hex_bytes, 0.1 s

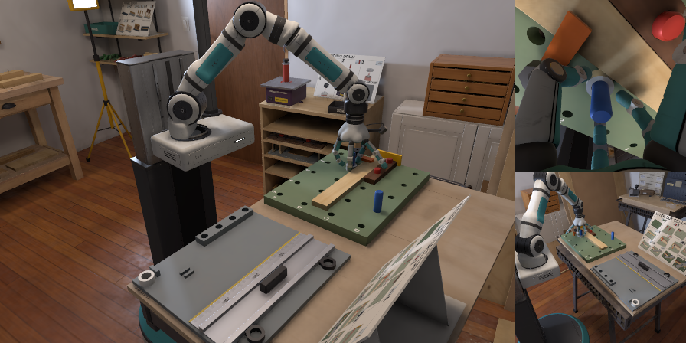R 304 603 1218, -1 100 -1, -82 -2 -57, 45, tips 0 -31 146, 113 -37 129, 18 24 147, -18 25 147, -113 -37 129. Base. Camera 1523, -2 46 89, 100 5 0

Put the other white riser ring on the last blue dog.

808807747800800800B73800800800800800800800800800800800800800800800800800800
